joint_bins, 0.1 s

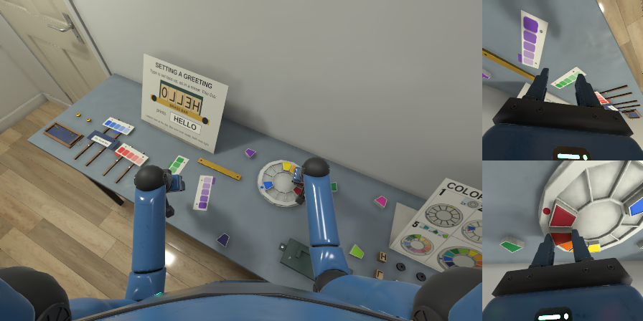R joints 1 3 96 -4 -81 13, 525 -236 41, 31 -7 -95, 23 97 0, 36. L joints 3 -6 118 0 -90 4, 467 236 109, 36 2 -93, -11 99 -2, 53. Torso joints 735. Base. Head 0 57. Camera 100 0 848, 54 0 -84, 0 -100 0

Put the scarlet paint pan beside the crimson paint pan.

128 128 126 128 129 128 70 128 128 128 128 128 128 143 128 128 128 128 128 128
